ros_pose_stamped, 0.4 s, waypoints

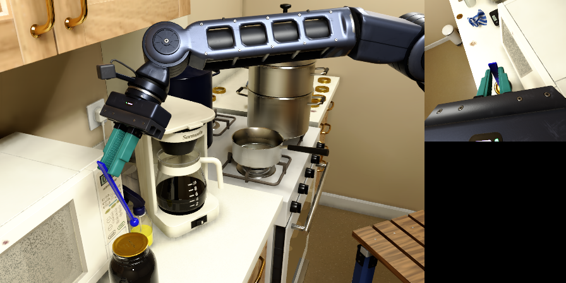R 194 946 353, -36 58 -73, 84 54 1, 15. Camera -391 991 672, 84 -32 -44, -37 -93 -1
pose: {position: {x: 0.1941, y: 0.9461, z: 0.3534}, orientation: {x: -0.445, y: -0.818, z: -0.179, w: 0.317}}
gripper: {position: 0.0149}

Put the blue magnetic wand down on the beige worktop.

pose: {position: {x: 0.2574, y: 0.8178, z: 0.2966}, orientation: {x: -0.448, y: -0.882, z: -0.077, w: 0.123}}
gripper: {position: 0.0001}
